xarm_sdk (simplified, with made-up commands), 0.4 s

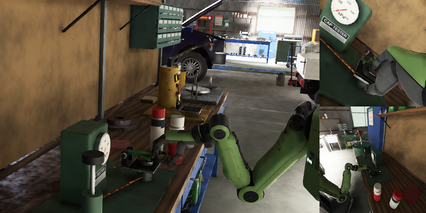R 513 -281 90, 37 -19 -91, 87 -26 41, 35, tips 15 23 125, 21 70 125, 5 76 126, -12 71 121. Camera 600 991 552, -5 -98 -22, -100 4 6
arm.set_servo_cartesian([512.6, -280.6, 89.7, 155.4, 4.0, 71.3])
arm.set_gripper_position(310)
arm.move_thumb(14.8, 23.1, 124.7)
arm.move_index(21.2, 70.1, 125.1)
arm.move_middle(4.5, 76.2, 126.1)
arm.move_ring(-12.4, 70.5, 121.1)

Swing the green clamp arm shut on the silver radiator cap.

arm.set_servo_cartesian([515.2, -276.2, 136.1, 154.4, 2.6, 70.2])
arm.set_gripper_position(294)
arm.move_thumb(14.8, 22.7, 124.3)
arm.move_index(20.4, 70.0, 125.1)
arm.move_middle(3.6, 71.3, 125.9)
arm.move_ring(-12.3, 70.6, 121.1)
